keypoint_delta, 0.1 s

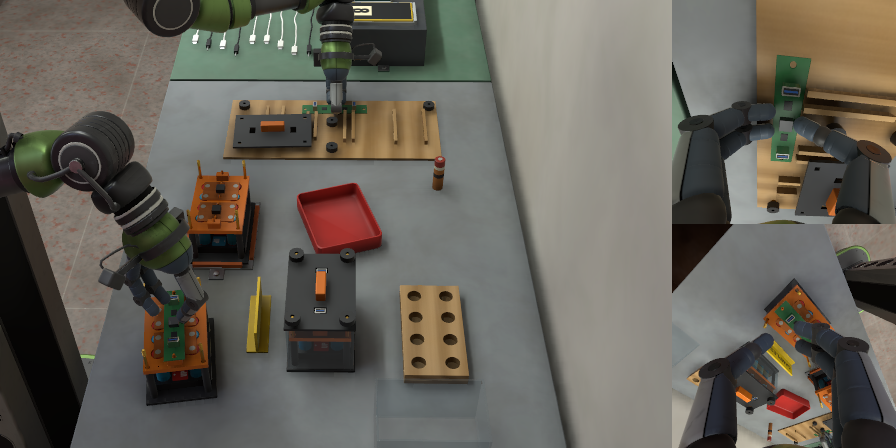R -214 832 730, 0 100 0, -86 0 51, 23, tips 0 -20 145, 12 19 147, -12 20 147. L -3 997 1384, 0 100 0, 0 0 -100, 18, tips 0 18 129, 12 -17 131, -12 -17 131. Base. Camera 1004, 0 69 73, 100 0 0

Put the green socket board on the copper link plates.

R500500500504500498496500502t500500500i500501500m500501500 L500498500500500516500500485t500497499i500504498m500504498 B500500500
